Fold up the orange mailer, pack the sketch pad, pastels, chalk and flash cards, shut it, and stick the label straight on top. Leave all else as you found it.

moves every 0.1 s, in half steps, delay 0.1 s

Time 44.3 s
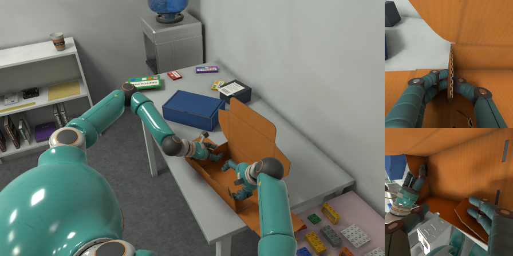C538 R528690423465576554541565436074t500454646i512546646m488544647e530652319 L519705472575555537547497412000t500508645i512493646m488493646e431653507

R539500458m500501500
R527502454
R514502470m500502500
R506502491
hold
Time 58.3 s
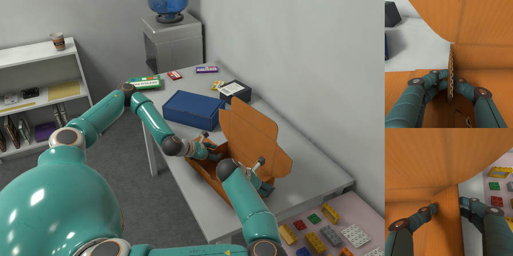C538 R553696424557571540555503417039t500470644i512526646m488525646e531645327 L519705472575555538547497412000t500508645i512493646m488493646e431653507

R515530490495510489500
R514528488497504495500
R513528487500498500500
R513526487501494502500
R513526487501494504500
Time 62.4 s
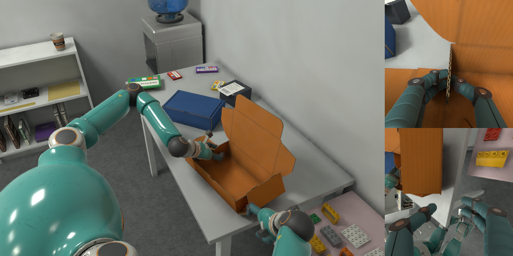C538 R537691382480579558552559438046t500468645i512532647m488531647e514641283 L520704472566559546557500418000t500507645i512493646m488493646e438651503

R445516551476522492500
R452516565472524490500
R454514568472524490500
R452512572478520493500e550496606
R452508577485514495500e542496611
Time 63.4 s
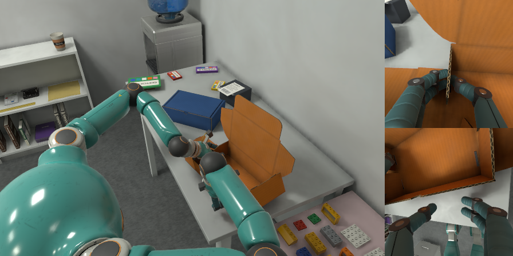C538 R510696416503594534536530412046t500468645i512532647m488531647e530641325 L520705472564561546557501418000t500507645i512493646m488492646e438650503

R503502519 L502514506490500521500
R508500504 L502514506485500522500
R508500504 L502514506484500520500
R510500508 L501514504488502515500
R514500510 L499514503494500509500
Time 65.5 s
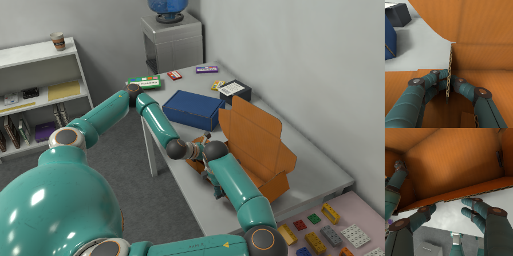C538 R513696426502594534536531412046t500468645i512532647m488531647e530642334 L520705472568556547556501417000t500508645i512493646m488493645e437652503

hold
hold
L500522500504500495500
R501500502t500498501 L499522498507500493500
R496500498 L499522498506500494500
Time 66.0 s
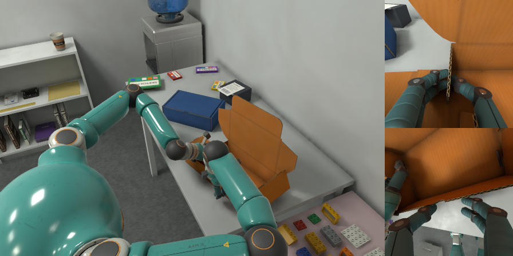C538 R513696426502594534536531412046t500469645i512532647m488531647e530642334 L520705472570554547556500417000t500508645i512493646m488493645e437652503

R492500488
R495502470t500499500
R500502457t500501500
R504502469
R502502489
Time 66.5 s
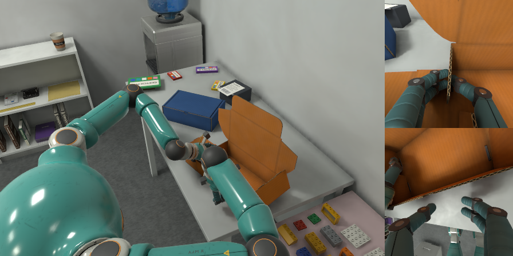C538 R512696419503594534536531412047t500467646i512532647m488531647e530642328 L520705472570554547556500417000t500508645i512493646m488493646e436653503

hold
R501502502498500501500
hold
R506500494
R526498464
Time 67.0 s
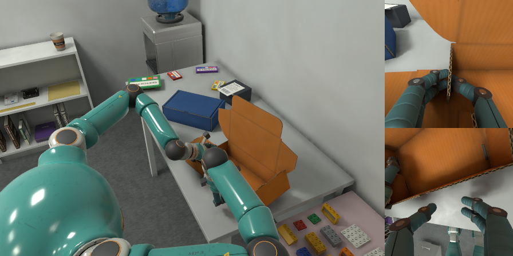C538 R512696418502594534536531412046t500468646i512532647m488531647e530642327 L520705472570554547556500417000t500508645i512493646m488493646e436653503

R550496431501500502500e486492413
R562496416505494504500
R565494417512486507500
R566492418518478510500
R565492421523472513500
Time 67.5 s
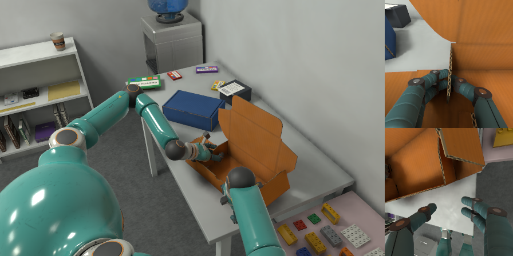C538 R527694396494591541542540419046t500468646i512532647m488531647e523642298 L520705472570554547556500417000t500508645i512493646m488493646e436653504

R567492423526468514500
R569494431526468514500
R577494461522474512500e499512496
R585496499515480509500e528520539
R586500537e543526570
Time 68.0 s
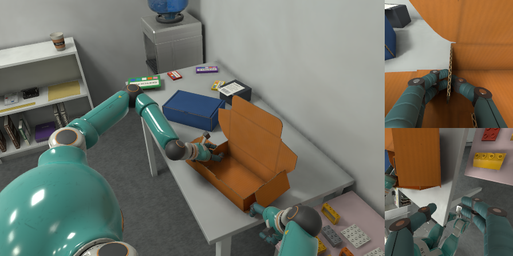C538 R545691383473579555554560440046t500468646i512532647m488531647e518644288 L520705472570554547556500417000t500508645i512493646m488493646e436653504

R577502562502496499500e546522585
R542492578e533510576
R504480583501502494500e521502558
R489478581501502487500e513494542
R486484576498502482500
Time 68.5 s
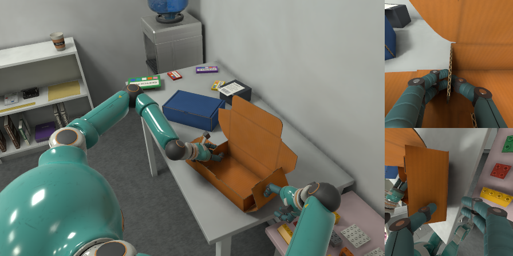C538 R556688401472578556556561444046t500468646i512532647m488531647e527649307 L520705472570554547556500417000t500508645i512493646m488493646e436653503

R483492573497504478500
R486498569498506475500
R488508558495508470500t500500499
R492514546491508465500
R496518534490510466500
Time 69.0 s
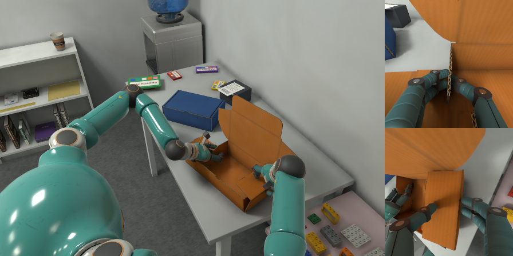C538 R552688419495584554566543439046t500468645i512532647m488531647e530645317 L520705472570554547556500417000t500508645i512493646m488493646e436653504

R503520527490512466500i500499500m500499500
R507522522492512467500t500506499i500495499m500495499
R510522515494512468500t500508499i500493499m500494499
R513524513496512472500t500508499m500494499
R515524512498510475500i500495499
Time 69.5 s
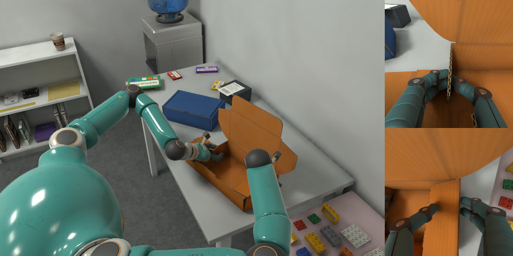C538 R554693425530584545568515428037t500473644i512527646m488527646e530642324 L520705472570554547556500417000t500508645i512493646m488493646e436653504

R514522510500508478500t500504499i500495499m500495499
R511522510504506481500t500504500e502506511
R511520505504508481500i500495500m500496500e502504506
R509518503504508481500t500504500i500495500m500496500
R508516502502508482500t500506499i500495499m500495499
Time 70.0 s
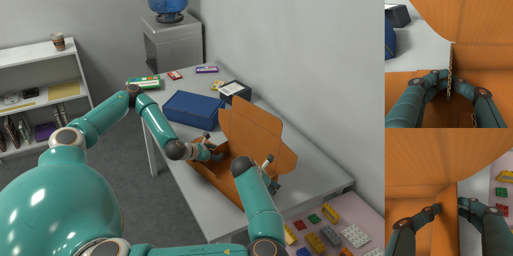C538 R557697427547576544564505423029t500477644i512523646m488523645e530643326 L520705472570554547556500417000t500508645i512493646m488493646e436653503

R507514500501510483500t500507499i500495499m500494499
R506512498500510486500t500508498i500494499m500494499
R507512496500506488500t500508498i500494499m500494499
R506510494502500496500t500509498i500493499m500493499
R504508492506494501500t500510497i500493498m500493498
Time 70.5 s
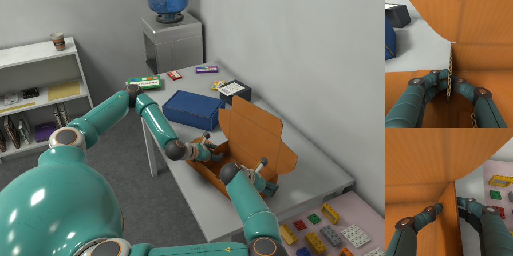C538 R558699426560568543560498420021t500480644i512519645m488519645e531646329 L520705472570554547556500417000t500508645i512493646m488493645e436653503

R506508494507492503500t500511497i500492498m500492498
R506508494506494506500t500512496i500492498m500492498
R504506495503496505500t500513495i500492498m500492498
Rt500515495i500492498m500491498
Rt500516494i500491498
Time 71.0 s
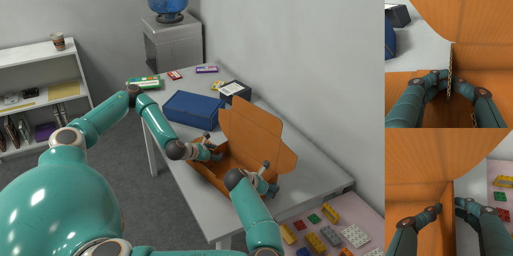C538 R558699426556566550564503423019t500480644i512517645m488517645e531647324 L520705472570554547556500417000t500508645i512493646m488493645e436653503

Rt500517493i500491497m500490497
Rt500518493i500489497m500489497
R503508498500500500500t500519492i500489496
R507512500501502494500
R510518501502504492500t500519492i500488496m500488496
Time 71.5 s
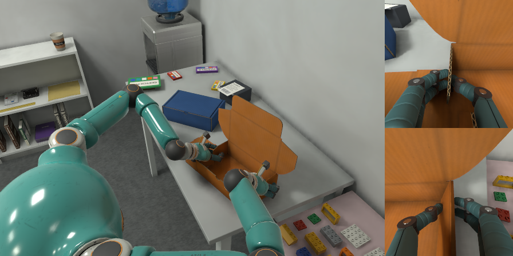C538 R558699426557565550564503423017t500482645i512516645m488516645e531647323 L520705472570554547556500417000t500508645i512493646m488493645e436653503

R509522499503506491500
R509526496502506492500
R508526497501504494500i500489496m500488496
R505530497504502495500
R505530497t500514494i500489496
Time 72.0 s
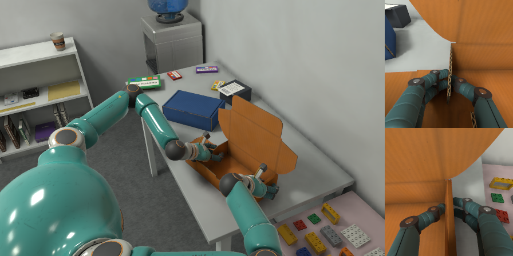C538 R559700426563560549561500421008t500488643i512513645m488513644e531650325 L520705472570554547556500417000t500508645i512493646m488493645e436653503

R506530498502500496500
Ri500489496m500488496
hold
Ri500489496
R504526499505498497500t500515492i500486495m500486495
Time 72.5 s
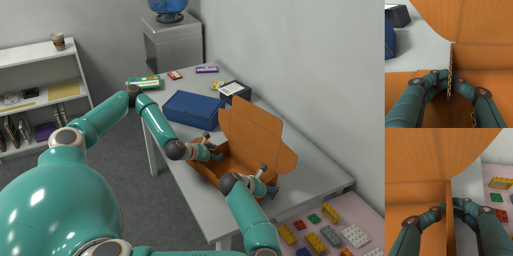C538 R559701425564560548560500420004t500490642i512512644m488512644e531650325 L520705472570554547556500417000t500508645i512493646m488493645e436653503

R504520499503496501500t500516492
R503514501501494504500t500517491i500485494m500485494
R504506502502494506500
R502500503502494506500e498490494
R502500503501496504500
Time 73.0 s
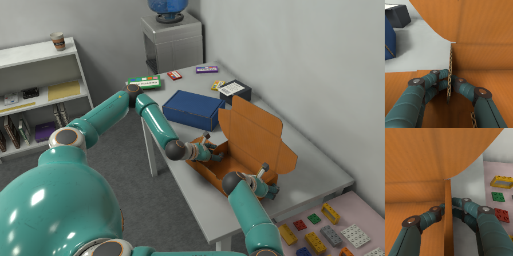C538 R560701425560564549562502422003t500491642i512511644m488511644e531649324 L520705472570554547556500417000t500508645i512493646m488493645e436653503

hold
hold
R499502503502500499500
R499506503502500496500t500515492i500487495m500487495
R501510502501502494500i500488496
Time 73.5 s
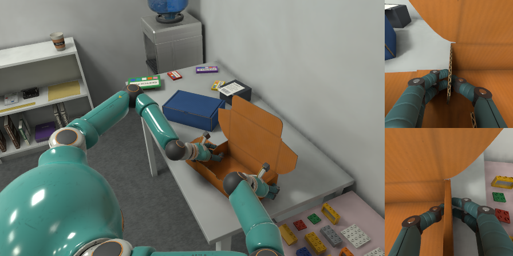C538 R560701425560563550563502422003t500491643i512511644m488511644e531648324 L520705472570554547556500417000t500508645i512493646m488493645e436653503

R501516502501504494500t500514493m500488496
R502522499503504493500i500489496
R502528499503502493500t500514493m500489496
hold
hold
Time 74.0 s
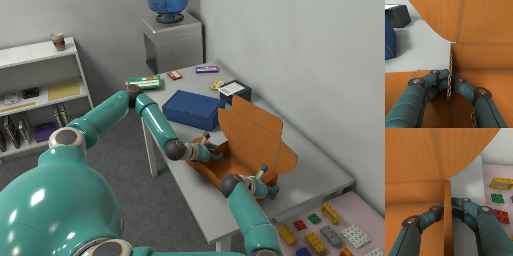C538 R560701425563560550562501421004t500490643i512511645m488511644e531649324 L519705472570554547556500417000t500508645i512493646m488493646e436653503

R502534499503504493500t500512494i500490496m500490496
R502538499t500510495i500492497m500492497
Rt500509496i500493498m500493498
Rt500508496i500494498
R503536498t500507497m500494498
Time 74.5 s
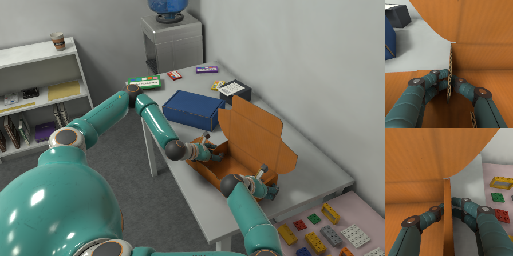C538 R560701425563560549561501421004t500490643i512511645m488511645e531650324 L519705472570554547556500417000t500508645i512493646m488493646e436653503

Ri500494498m500494498
Rt500506497
R503536498503502491500i500495498
R503540498m500495498
R503544498503504491500
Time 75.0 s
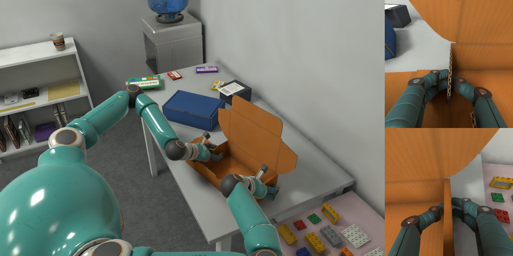C538 R560701425563560549561500421005t500489643i512511645m488511645e531650325 L519705472570554547556500417000t500508645i512493646m488493645e437653503

Rt500506498
hold
hold
R503530498 L500514500t500490496i500508497m500507498
R502520499 L500504500t500497499i500502499m500502499
R503518501 L500498500t500501500i500499500m500499500
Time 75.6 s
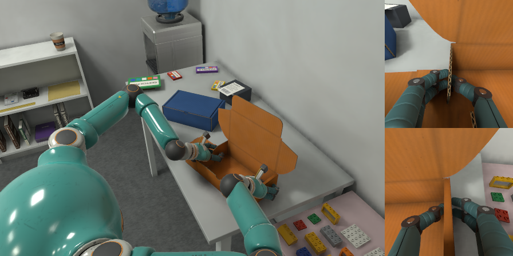C538 R560701425563561548561500420005t500489643i512511645m488511645e531650325 L519705472570554547556500417000t500508645i512493646m488493645e436653503

L502490499503498498500
R502518499 L503470501493498512500t500501500i500499500m500499500
L504450502480498528500t500502500i500498500m500498500
Re501522502 L505432504473500535500t500508499i500492500m500492500e487432499
Re501514502 L502422503471500536500t500504499i500496500m500496500
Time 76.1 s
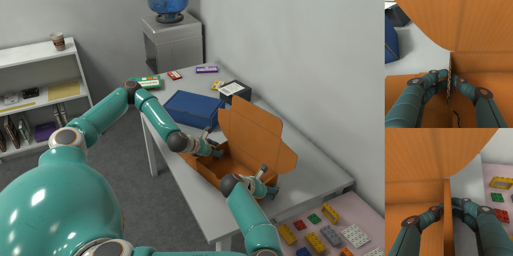C538 R560701425564560549561500420005t500489643i512511645m488511645e531650325 L519697472561567542557500418004t500511646i512490647m488490646e434643504

L494424509467500534500t500504500i500496500m500496501
L480438518463502531500
L463466531459504525500t500501500
L446494542455504520500
L438508548454504518500
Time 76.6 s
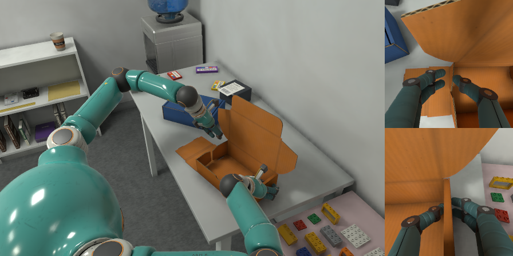C538 R560701425564560549561500420005t500489643i512511645m488511645e531649325 L514682476541590517556490418014t500516645i512486647m488485647e427635506

L436510549455504515500
L438512548455504515500
L439520550458504516500
L450548547469504511500
L461576542484502505500
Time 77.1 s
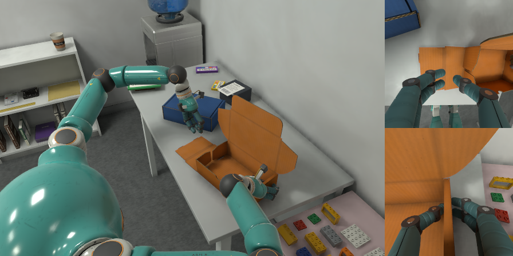C538 R560701425564560549561500420005t500489643i512511645m488511645e531649325 L497685488527593476556465425014t500516645i512485647m488485647e407640513

L468590538495500503500e468518506
L474588534
L485566522
L496542508
L502518499
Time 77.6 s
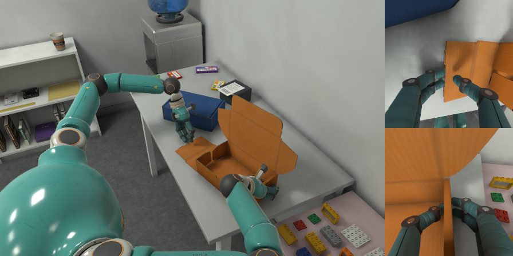C538 R560701425564560549561500420005t500489643i512511645m488511645e531649325 L488706497524592469557461427014t500516645i512485647m488485647e399646515

hold
Li500497501m500496501
Li500496501
Lm500495502
L503504493i500495502m500495502
L502500489498498501500m500494502
L503502486i500495502m500494502
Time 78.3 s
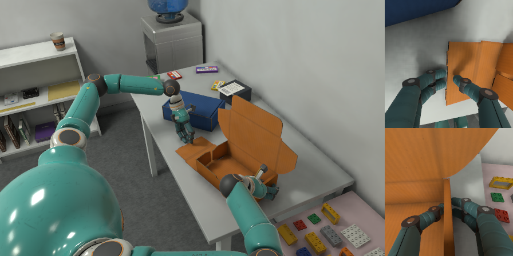C538 R560701425564560549561500420005t500489643i512511645m488511645e531649325 L488707497525592470557461427013t500516645i512486646m488487646e399646515

L507504488
L510504489m500496502
L510502489m500497502
L506494491
L504484492i500499501m500499501
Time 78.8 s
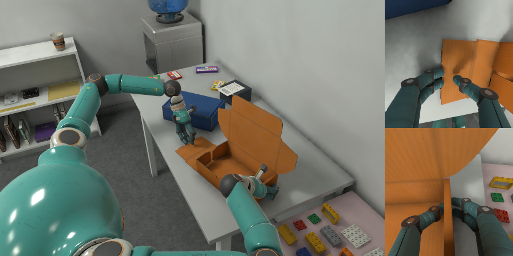C538 R560701425564560549561500420005t500489643i512511645m488511645e531649325 L489706495525592470558461428017t500516645i512483647m488483647e400646514

L508470490i500501500m500501500
L513458487i500503499m500503499
L518454481i500506498m500505498
L523456473i500508498m500508498
L527464468i500510497m500510497
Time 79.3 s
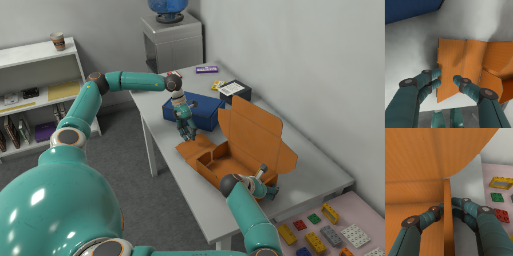C538 R560701425564560549561500420005t500489643i512511645m488511645e531649325 L491696492524592470558462428022t500516645i512478648m488477649e403643514

L527474465i500511497m500511497
L522490471i500512497m500512497
L513504484i500510497m500511497
Li500506499m500507499
Li500502500m500502500
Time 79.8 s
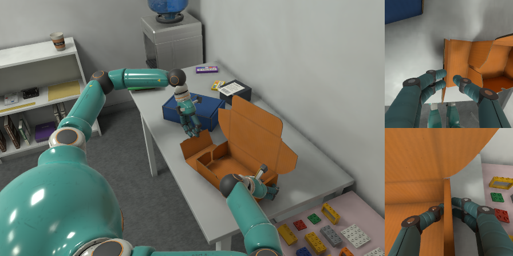C538 R560701425564560549561500420005t500489643i512511645m488511645e531649325 L495690487524592470558462428010t500516645i512489645m488489645e407642513

Li500498502m500499502
L496508505501500502500t500496500i500499502m500500502
L477502530506500506500i500498503m500498503e481486500
L459504551514500510500t500496500i500498502
L451518563520500516500t500498499i500501500m500500501
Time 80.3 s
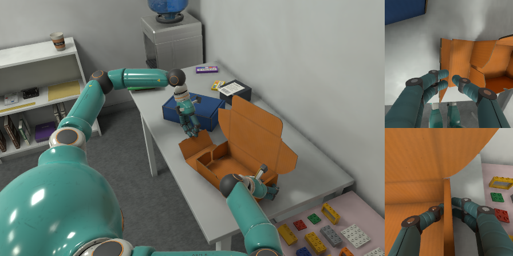C538 R560701425564560549561500420005t500489643i512511645m488511645e531649325 L492690491522594473558465427005t500513645i512491646m488491646e403640513

L455530559520500516500t500500501i500499500m500499500
L477520534511498510500t500499500
L494508509
L503502501501500502500t500499500
hold
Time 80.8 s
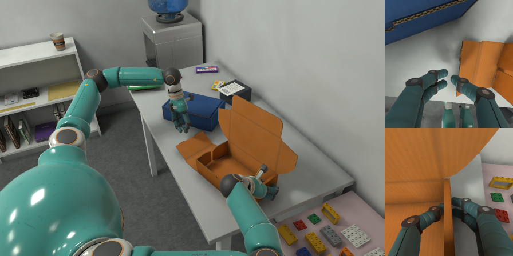C538 R560701425564560549561500420005t500489643i512511645m488511645e531649325 L484695501514598483561479424005t500512645i512490646m488490646e401641514

hold
hold
L503530498
L507554496
L507542496
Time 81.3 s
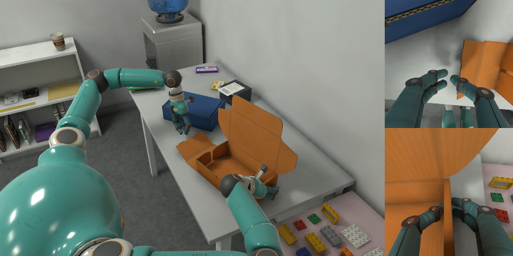C538 R560701425564560549561500420005t500489643i512511645m488511645e531649325 L484699501513598484561479424004t500511645i512490646m488490646e402641514

L507516496
L507508493495500496500
L509508492490500492500
L507504493484500487500
L509498492478500481500t500504500i500497500m500498500
